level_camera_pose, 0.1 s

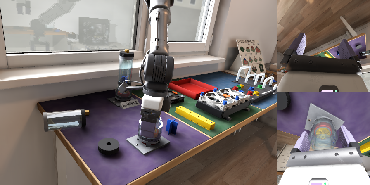R 67 300 527, 0 100 0, 24 0 97, 83. L 364 77 195, 0 100 0, -100 0 10, 94. Base. Camera 360, 4 36 93, 99 -10 0
R517575382500600500524500597083 L591519299500600500400500510094 B500500500

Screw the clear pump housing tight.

R517575381500600500493500600083
